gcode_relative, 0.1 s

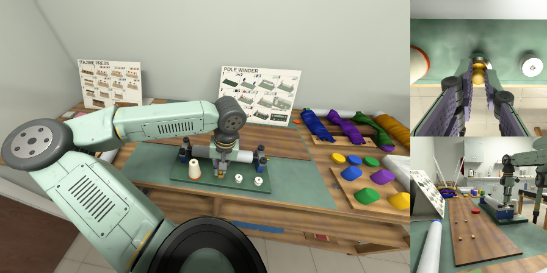R 513 -46 86, 0 0 -100, -11 -99 0, 14. Base. Head 2 45. Camera 237 3 529, 71 2 -71, 3 -100 0

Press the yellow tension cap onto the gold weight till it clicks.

G91 G1 X0.2 Y0.0 Z-2.4 A0.0 B0.0 C0.0 S0.5
